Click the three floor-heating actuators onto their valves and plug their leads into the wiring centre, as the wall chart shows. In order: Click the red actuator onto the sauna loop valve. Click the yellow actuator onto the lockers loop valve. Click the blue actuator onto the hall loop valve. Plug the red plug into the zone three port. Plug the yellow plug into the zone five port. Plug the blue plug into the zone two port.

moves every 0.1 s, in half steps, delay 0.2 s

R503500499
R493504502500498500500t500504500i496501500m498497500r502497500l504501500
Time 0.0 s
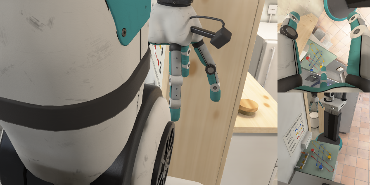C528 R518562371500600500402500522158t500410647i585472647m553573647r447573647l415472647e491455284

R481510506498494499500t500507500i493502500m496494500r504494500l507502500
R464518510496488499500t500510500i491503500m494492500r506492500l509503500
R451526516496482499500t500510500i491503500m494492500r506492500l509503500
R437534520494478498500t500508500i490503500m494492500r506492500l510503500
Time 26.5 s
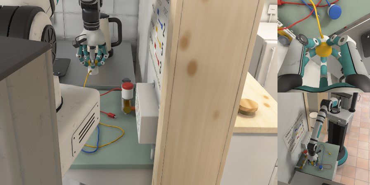C528 R467618531500600509499491600034t500476645i523492645m515520645r485521645l476492645e463502438

R590488462493548502500
R574492467495540502500
R558492474496530501500
R543494481496522501500
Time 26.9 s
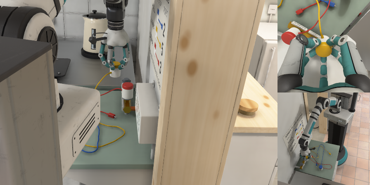C528 R488616523500600503537498593034t500476645i523492645m515520645r485521645l476492645e472500435

R528494487497514501500
R515496493498508499500
hold
hold
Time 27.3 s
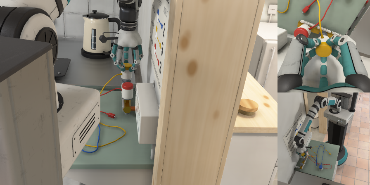C528 R497615520500600500551500586034t500476645i523492645m515520645r485521645l476492645e475500434

hold
hold
R499514497
R499528497
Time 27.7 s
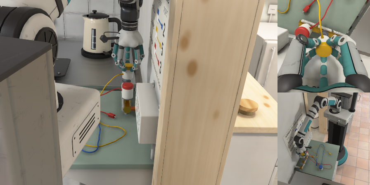C528 R497615520500600500551500586034t500476645i523492645m515520645r485521645l476492645e475500434

R499536497i463511471r523468471l537511472
R501534498
R501528498502500501500
R501522496
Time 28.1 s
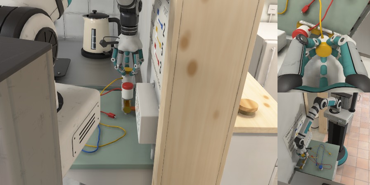C528 R496622520500600499551500586034t500476645i523492645m515520645r485520645l476492645e475505436

R501518496
R501516496
R501516498
R501516498
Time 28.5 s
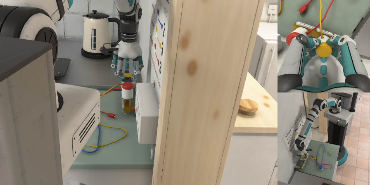C528 R496627520500600500551500586034t500476645i523492645m514520645r485520645l476492645e476507438

R501522498
R499526497
R499526497
hold
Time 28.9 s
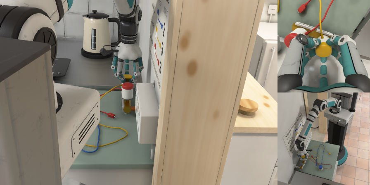C528 R497628520500600500551500586034t500475645i523492645m514520644r485520645l476492644e476508438

R499516497
R499506497
R499498497
R499492497
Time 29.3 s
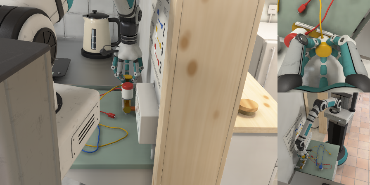C528 R497628520500600500551500586034t500475645i523492645m514520644r485520645l476492644e476508438

R499490497
hold
hold
R499494497
